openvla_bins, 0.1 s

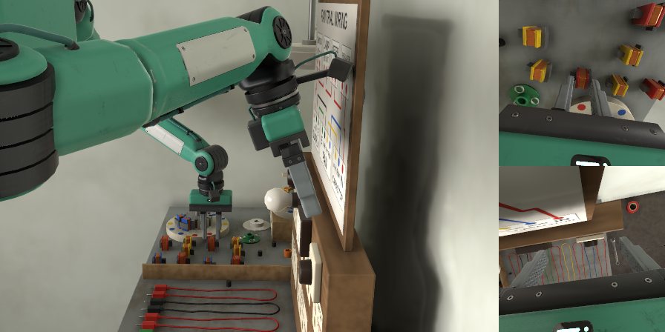R 77 32 722, 34 90 27, -1 30 -96, 110. L -103 184 1451, -1 96 29, -100 -2 1, 25. Base. Camera 653, 1 -96 -30

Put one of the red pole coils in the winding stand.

128 128 128 128 128 128 255 128 130 129 128 128 128 58 128 128 128
